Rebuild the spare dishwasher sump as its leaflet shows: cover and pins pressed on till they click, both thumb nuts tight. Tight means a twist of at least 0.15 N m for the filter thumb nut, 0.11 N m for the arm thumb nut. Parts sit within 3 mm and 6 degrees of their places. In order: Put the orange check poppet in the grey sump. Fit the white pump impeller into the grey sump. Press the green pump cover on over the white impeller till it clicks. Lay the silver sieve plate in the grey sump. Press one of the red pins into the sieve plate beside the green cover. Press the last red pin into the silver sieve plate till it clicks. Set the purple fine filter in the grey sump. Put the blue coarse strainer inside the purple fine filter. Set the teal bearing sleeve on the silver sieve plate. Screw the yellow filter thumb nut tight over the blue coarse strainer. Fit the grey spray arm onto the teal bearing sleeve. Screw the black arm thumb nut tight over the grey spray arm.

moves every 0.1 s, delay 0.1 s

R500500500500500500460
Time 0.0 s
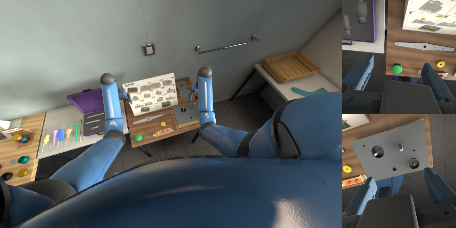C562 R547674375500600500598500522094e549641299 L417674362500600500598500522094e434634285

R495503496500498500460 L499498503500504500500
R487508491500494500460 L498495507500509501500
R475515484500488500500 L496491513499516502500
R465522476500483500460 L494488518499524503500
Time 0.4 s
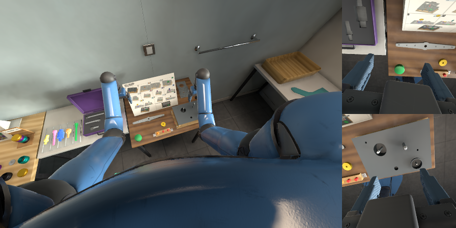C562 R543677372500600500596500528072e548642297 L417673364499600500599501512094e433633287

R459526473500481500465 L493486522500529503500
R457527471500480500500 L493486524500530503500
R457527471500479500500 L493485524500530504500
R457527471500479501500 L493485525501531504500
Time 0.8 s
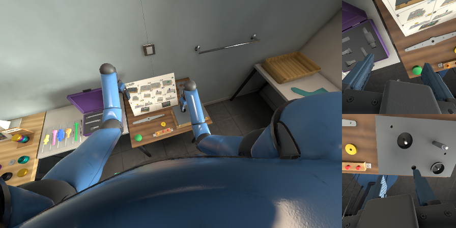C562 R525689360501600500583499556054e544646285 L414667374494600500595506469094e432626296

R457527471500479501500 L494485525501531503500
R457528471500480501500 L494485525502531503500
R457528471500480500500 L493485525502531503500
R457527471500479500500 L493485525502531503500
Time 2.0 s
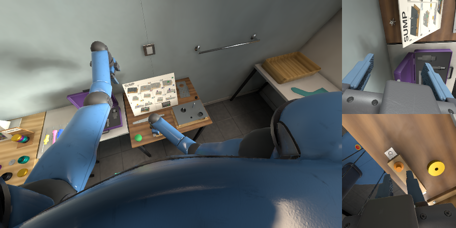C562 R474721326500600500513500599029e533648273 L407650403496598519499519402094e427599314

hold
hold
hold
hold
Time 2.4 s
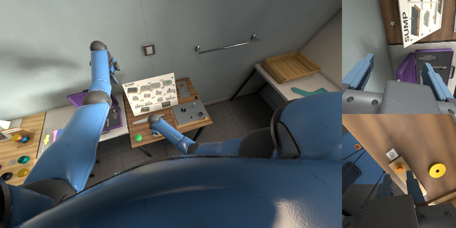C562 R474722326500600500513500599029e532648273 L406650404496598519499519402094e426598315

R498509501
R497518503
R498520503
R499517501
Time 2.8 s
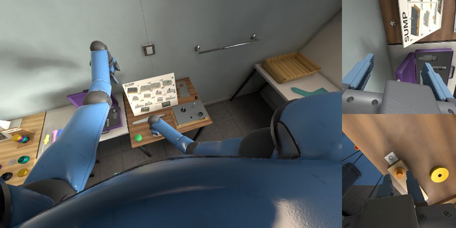C562 R473727327500600500513500599029e531647275 L407650404496598519499519402094e426598315

R500510500
hold
hold
hold
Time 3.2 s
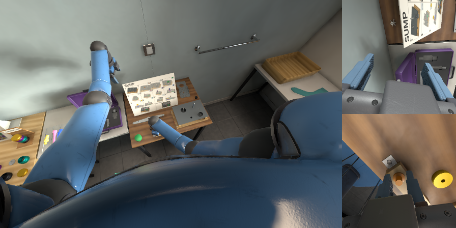C562 R473731327500600500513500599029e529647276 L407650404496598519499519402094e426598314

hold
R500500500500500500471 L500499500500500500460
L500499500500500500460
L500500500500500500460
hold
L501499500500500500460
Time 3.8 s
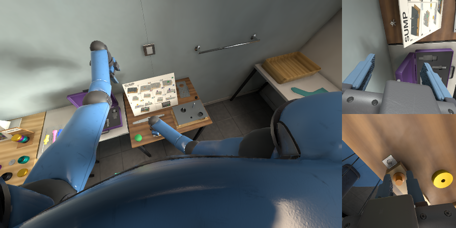C562 R473731327500600500513500599029e529647276 L407650404496598519499519402083e426598315

L501499500500500500463
hold
hold
hold
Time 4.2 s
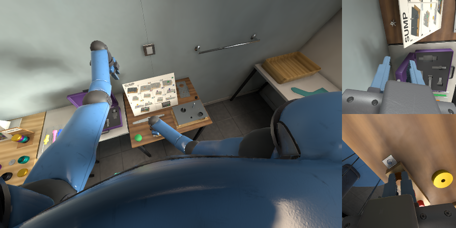C562 R473731327500600500513500599012e529647276 L407650404496598519499519402031e426598315

hold
R500494499 L495500496500497500500
R500484499 L486501489500492499500
R502474501 L474502481499485497500
R506466502 L462502473499478495500
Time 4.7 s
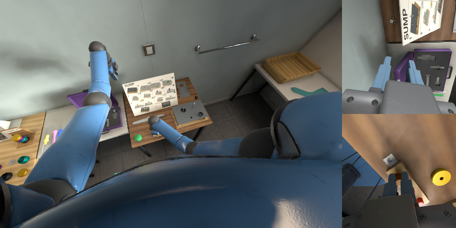C562 R473727326500600500513500599012e530647275 L404650402496598519504519402031e425600313

R515465506 L456502467499474495500
R528470512 L454503463499473495500
R541478517 L455503461499472494500
R549487521 L459503460500472494500
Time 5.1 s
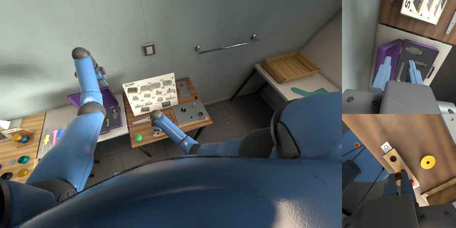C562 R480713330500600500513500599012e536649272 L386651388497599516542516410031e417608306

R554494524 L462503458501472494500
R555498524 L465504454502472495500
R555499524 L469504451502472495500
R555500523 L473504448503472495500
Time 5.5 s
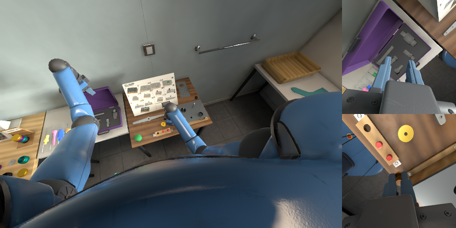C562 R502709339499600500513500599012e542650270 L368653369499599517577512437031e408618293

R555500523 L478503446503472495500
R555500524 L485503445504472495500
R553502523 L490503444504472496500
R548504520 L495504443504472497500
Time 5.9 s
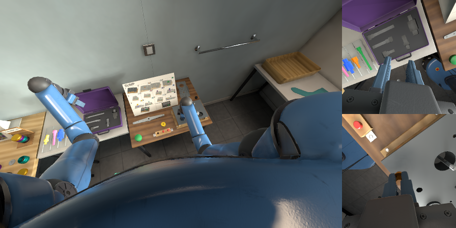C562 R527709350500600500513500599012e546650273 L358654345498597522597507477031e407630278

R537506516 L498503443505472498500
R522508510 L500503442505472498500
R510507504 L502503444505473498500
L503503447505475499500
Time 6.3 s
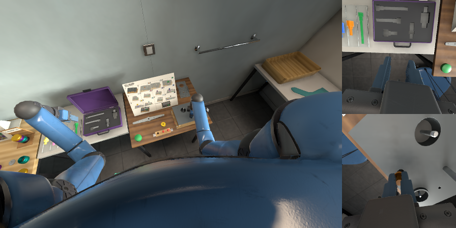C562 R542712357500600500513500599012e548649277 L356655319491596528598503521031e414642260

L503503457504480500500
R500500500 L502502471502486500500
L501501485501492500500
hold
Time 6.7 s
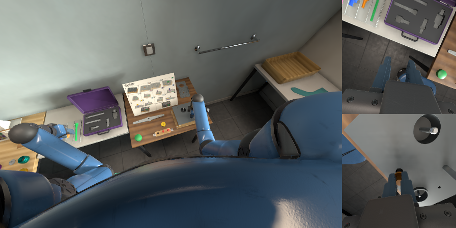C562 R543712357500600500513500599012e549649278 L358656301483594530587500550031e423647248

hold
hold
L500500500
R500500499
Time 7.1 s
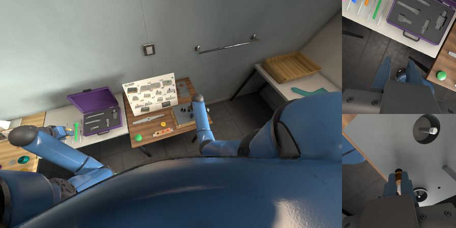C562 R543713357500600500513500599012e549649277 L358657299482594530585500552031e424647247

R500503499
R500505499
R500505500
R500505500 L500500500
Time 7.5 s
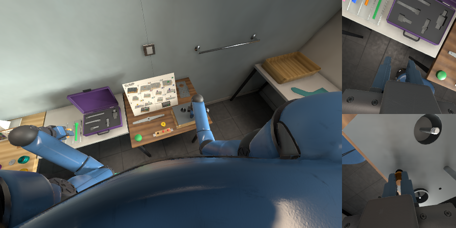C562 R543714357500600500513500599012e548649277 L358657299482594530585500552031e424648247

R500505500
R500505500
R500505500
R500505500
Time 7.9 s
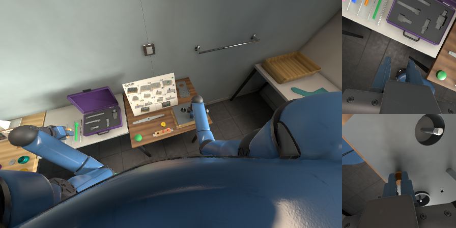C562 R543716357500600500513500599012e549649277 L358657299482594530585500552031e424648247

R500504500
R500503500
hold
hold
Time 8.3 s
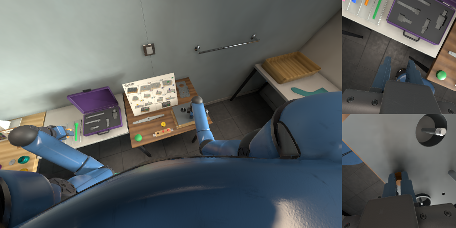C562 R543718357500600500513500599012e548649278 L358657299482594530585500552031e424648247

hold
R501500499500500500511
hold
R500500500
hold
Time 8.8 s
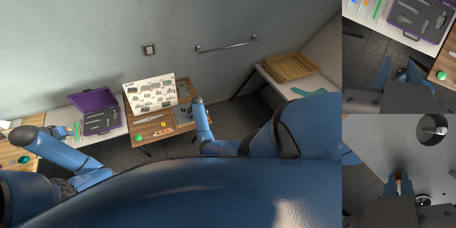C562 R543718357500600500513500599012e549649278 L358657299482594530585500552031e424648247

hold
hold
R500494500500501500500
R501484499500502500500
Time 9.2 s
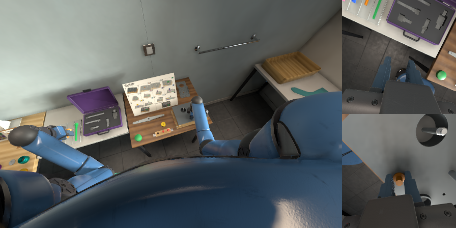C562 R543718357500600500513500599023e549649278 L358657299482594530585500552031e424648247

R506477495500507500500
R514472490500515500500
R526472483500523501500
R538476475500528501500
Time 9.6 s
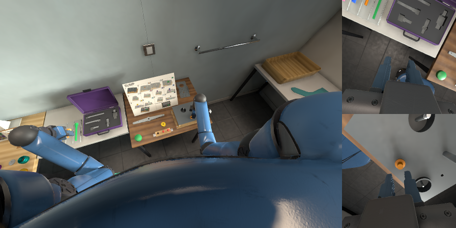C562 R548707354500600501529499596023e549649274 L358657299482594530585500552031e424648247

R544481470499530500500
R547486468499531499500
R546488469499530499500
R543489470500528500500
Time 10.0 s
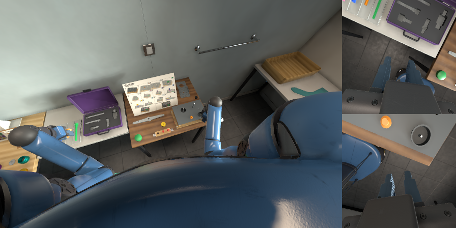C562 R567699341500600500569500573023e551651264 L358657299482594530585500552031e424648247

R535492476500523500500
R524495483499515499500
R514497491499508499500
hold
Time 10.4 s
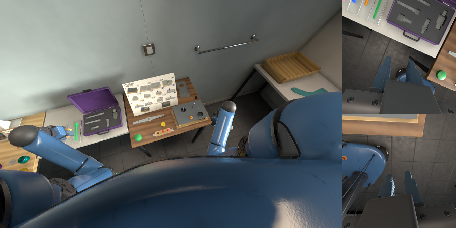C562 R580696332500600500587500549023e550651259 L358657299482594530585500552031e424648247

hold
hold
B500501499
B499503496
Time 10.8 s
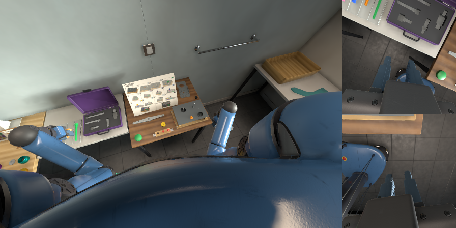C562 R581696331500600500588500548023e550651258 L358657299482594530585500552031e424648247

B498507491
B497511487
B496514483
B495517478
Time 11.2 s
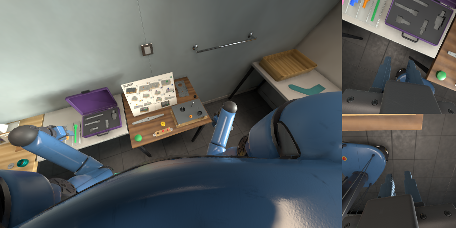C562 R580696331500600500588500548023e550651259 L357656299482594530585500552031e424648247

B494521473
B494524470
B493527466
B492530462
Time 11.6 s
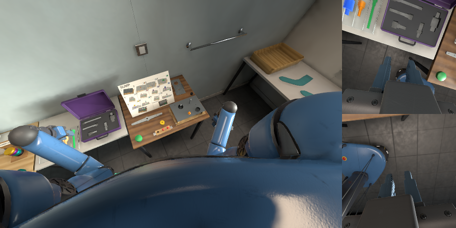C562 R581696331500600500588500548023e551651260 L358657299482594530585500552031e424648247

B491533458
B491536455
B491538452
B491540450
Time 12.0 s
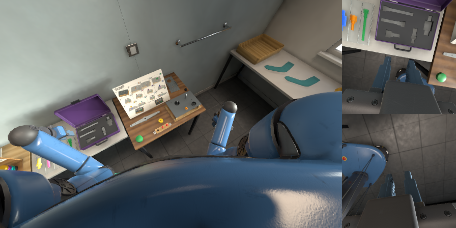C562 R580696331500600500588500548023e551651261 L358657299482594530585500552031e425648247

B490543447
B489545444
B489546441
B489547440
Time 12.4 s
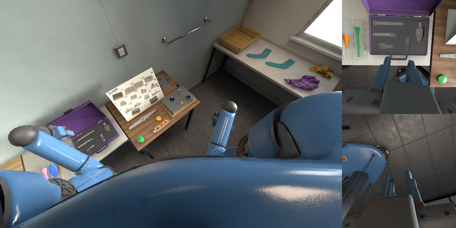C562 R581696331500600500588500548023e552651261 L358657299482594530585500552031e425648246

B488549439
B488550438
B488551436
B489551435
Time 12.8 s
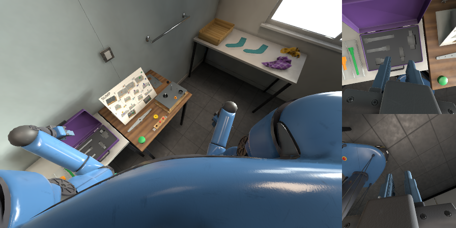C562 R581696331500600500588500548023e552651262 L358657299482594530585500552031e425648247

B488551436
B488551436
B488551436
B489550437
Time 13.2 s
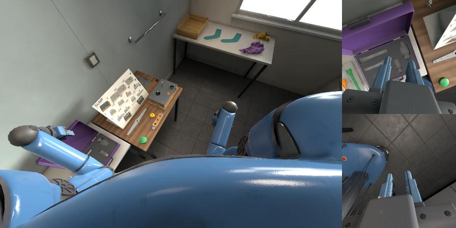C562 R581696331500600500588500548023e552651261 L358657299482594530585500552031e426648247

B488550438
B488549438
B489547440
B489546443
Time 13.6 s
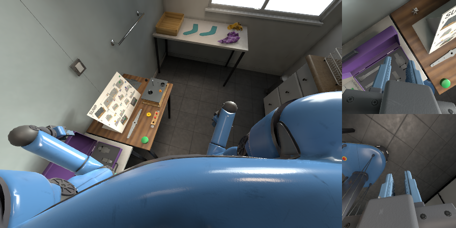C562 R581696331500600500588500548023e552651261 L358657299482594530585500552031e426648247

B489544445
B490542447
B491540449
B491538452
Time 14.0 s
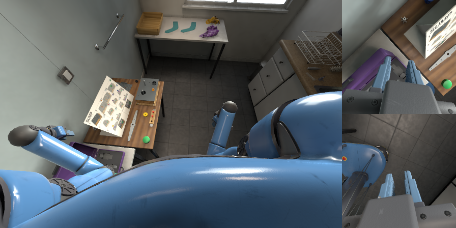C562 R581696331500600500588500548023e552651261 L358657299482594530585500552031e425648247

B491535456
B491532460
R501500500 B492529463
B493526466
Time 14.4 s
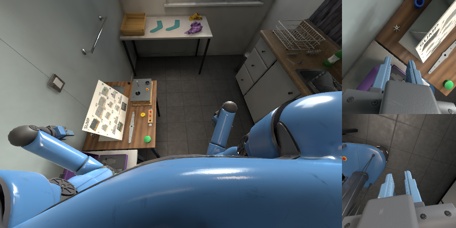C562 R581696331500600500588500548023e552651260 L358657299482594530585500552031e425648247

B494523470
B495520475
B496517479
B496513483
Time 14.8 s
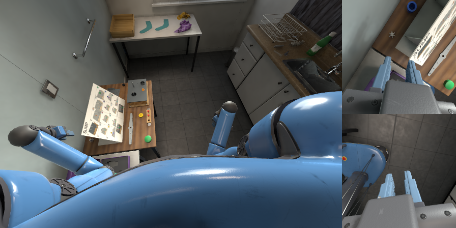C562 R581696331500600500588500548023e551651260 L358657299482594530585500552031e425648247

B497510487
B498506492
hold
hold
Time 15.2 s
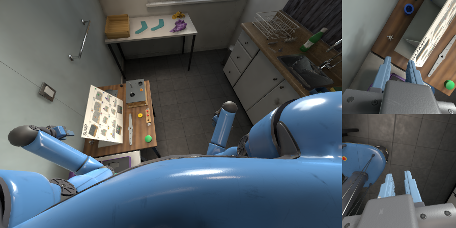C562 R581696331500600500588500548023e551651259 L358657299482594530585500552031e424648247

hold
hold
hold
hold
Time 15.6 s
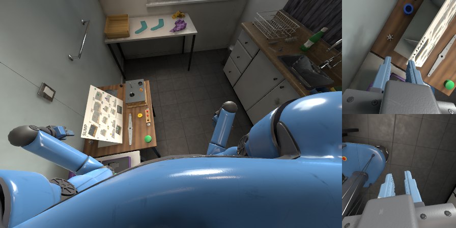C562 R581696331500600500588500548023e550651258 L358657299482594530585500552031e423648247

L489505501500503500500
L479511503499505500500
L474517504499507500500
L474523505499510500500
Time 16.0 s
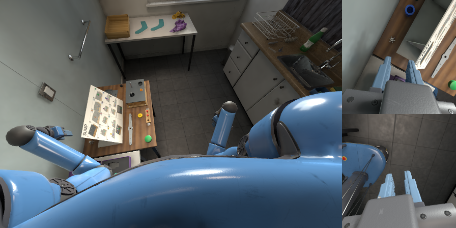C562 R581696331500600500588500548023e550651259 L352660300484594530588500547031e421647248

L478530507498512500500
L483534508497513500500
L489536509497514500500
L493535510496514500500
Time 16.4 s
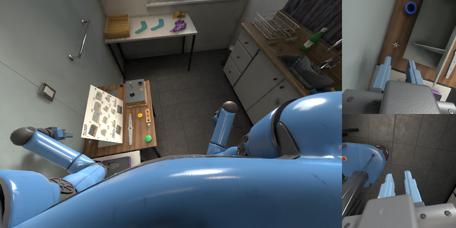C562 R581696331500600500588500548023e551651259 L343674303490595529595501530031e415645250

L496535511496510500500
L497534512497506499500
L498533510497503499500
L498532508
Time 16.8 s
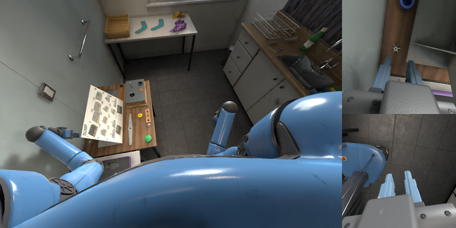C562 R581696331500600500588500548023e550651259 L341690308495597525599501517031e412643253

L497533505
L497533503
L498531502501499500500
L498530501502499500500
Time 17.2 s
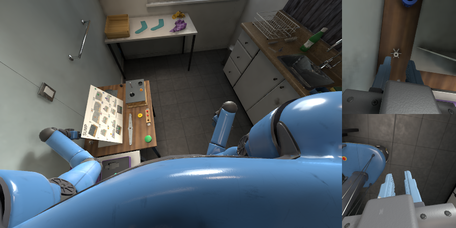C562 R581696331500600500588500548023e550651259 L339705311495597524599501516031e410642255

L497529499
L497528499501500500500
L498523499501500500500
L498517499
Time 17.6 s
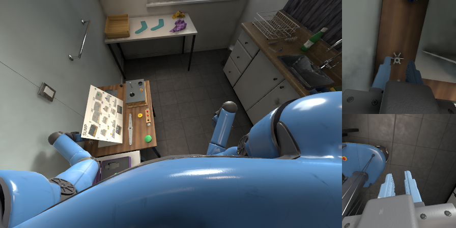C562 R581696331500600500588500548023e550651259 L338718311496597526599500517031e408640256

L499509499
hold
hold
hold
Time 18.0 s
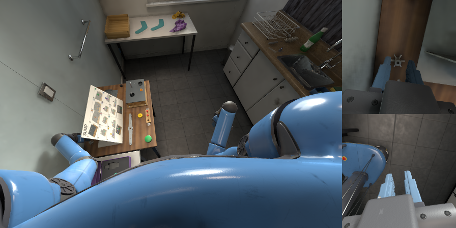C562 R581696331500600500588500548023e550651259 L338721310496596526599500517031e406639257

hold
hold
L503498496497500499535
L507496491493500497500
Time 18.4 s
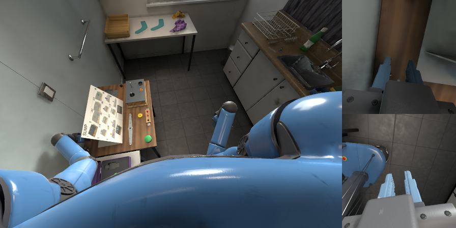C562 R581696331500600500588500548023e550651259 L338721310496597525599500517031e406639257

L508497487488500496500
L506500484486501496500
L501505482488500497500
L496509481491500499500
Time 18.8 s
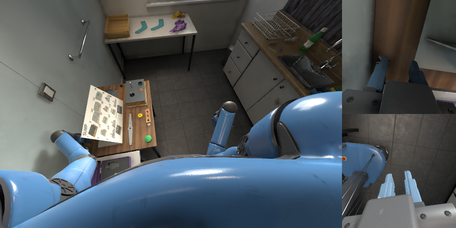C562 R581696331500600500588500548023e550651259 L341721304501600508599498517050e405638259

L495510483494500500500
L495508488497500502500
L497505493
hold
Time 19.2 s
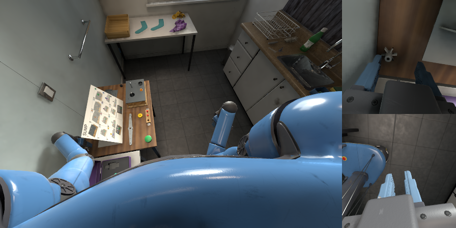C562 R581696331500600500588500548023e551651259 L339725298500600501599500517066e403637259

hold
hold
hold
hold
L501505500500499500500
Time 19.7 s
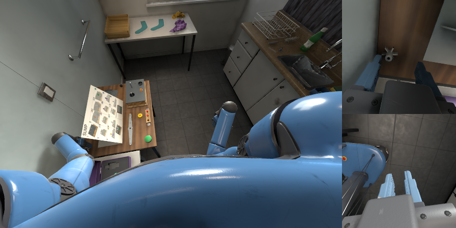C562 R581696331500600500588500548023e550651258 L339725297500600501599500517066e403637259

L501511499
L501512499
L501510500
L500509501
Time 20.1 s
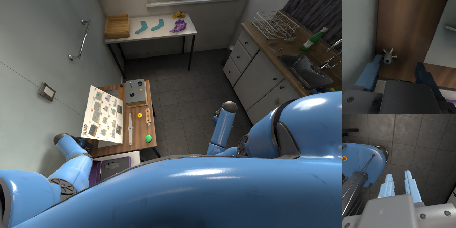C562 R581696331500600500588500548023e550651259 L339729297500600500598500518066e401636260

L499509500
hold
L500501500
hold
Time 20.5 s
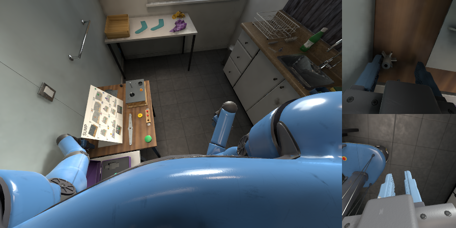C562 R581696331500600500588500548023e550651258 L339732297500600501598500518066e399633261

hold
hold
hold
L500500500499500500460
L500500500499500500460
